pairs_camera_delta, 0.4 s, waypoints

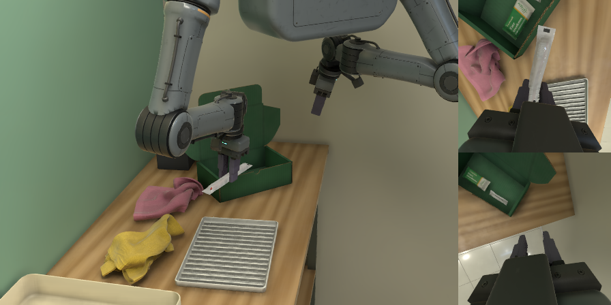R 267 -138 1683, -15 73 67, 32 -61 73, 34. L -2 61 1544, -5 88 46, 82 30 -49, 24. Base. Camera 778, -3 -92 -39

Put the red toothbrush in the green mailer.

R: position x=-1 y=+0 z=+0 rotation rx=+0.0 ry=-0.1 rz=+0.0 | L: position x=+40 y=-74 z=+143 rotation rx=+4.2 ry=+19.0 rz=+12.9 grip=-5 | base forward=+0 left=+0 turn_left=+0.0
